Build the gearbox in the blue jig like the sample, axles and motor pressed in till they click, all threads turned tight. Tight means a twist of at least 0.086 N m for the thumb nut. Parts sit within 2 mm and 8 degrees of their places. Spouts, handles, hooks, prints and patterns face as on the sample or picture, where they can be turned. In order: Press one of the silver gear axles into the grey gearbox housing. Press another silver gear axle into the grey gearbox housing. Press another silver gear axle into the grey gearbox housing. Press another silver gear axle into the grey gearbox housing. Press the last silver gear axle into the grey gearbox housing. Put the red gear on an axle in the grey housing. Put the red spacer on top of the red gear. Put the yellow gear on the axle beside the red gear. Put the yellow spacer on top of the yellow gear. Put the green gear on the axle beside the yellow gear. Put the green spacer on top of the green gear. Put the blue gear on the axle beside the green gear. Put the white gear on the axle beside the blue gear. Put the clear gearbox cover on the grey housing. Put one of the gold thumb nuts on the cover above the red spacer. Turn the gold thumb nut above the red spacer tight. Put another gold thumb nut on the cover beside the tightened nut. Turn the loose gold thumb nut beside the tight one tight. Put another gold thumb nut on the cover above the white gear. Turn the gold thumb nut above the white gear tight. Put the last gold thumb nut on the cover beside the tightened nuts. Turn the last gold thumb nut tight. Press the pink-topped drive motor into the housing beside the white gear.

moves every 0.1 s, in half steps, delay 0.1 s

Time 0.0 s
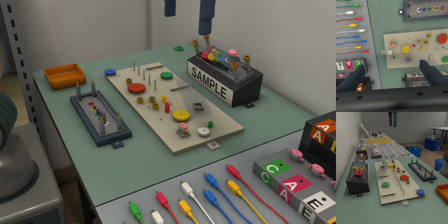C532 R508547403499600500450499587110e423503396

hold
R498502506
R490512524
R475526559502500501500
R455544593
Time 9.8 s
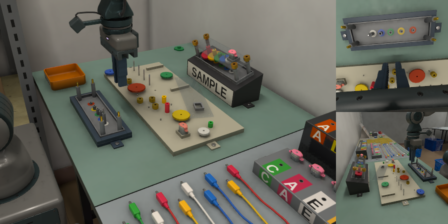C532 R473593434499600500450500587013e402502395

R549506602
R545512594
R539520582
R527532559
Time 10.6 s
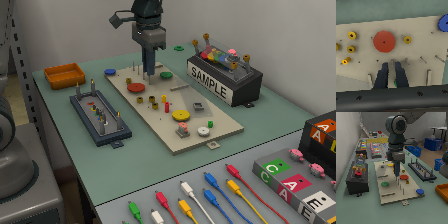C532 R486602464499600500450500587013e429506410

hold
hold
R501500498500500500487
hold
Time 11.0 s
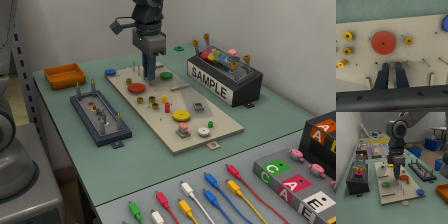C532 R486605464499600500450500587013e430506411

hold
R500500500
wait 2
R500482500
R500462500
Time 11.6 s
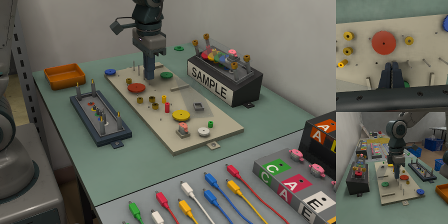C532 R486605464499600500450500587002e430506411

R497434497
R493422489
R477430461
R461454431
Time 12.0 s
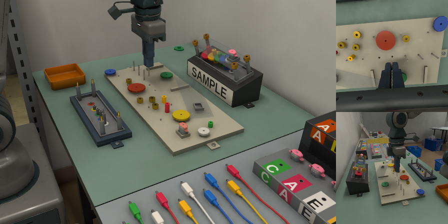C532 R486593463499600500450500586002e425505408

R449478410
R445494404
R443500402
R443500402
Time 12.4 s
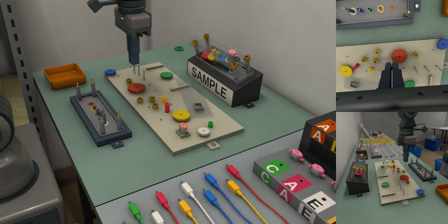C532 R476587447500600501450499587002e408502398

R443500404
R446504407
R456516423e433512480
R468530443
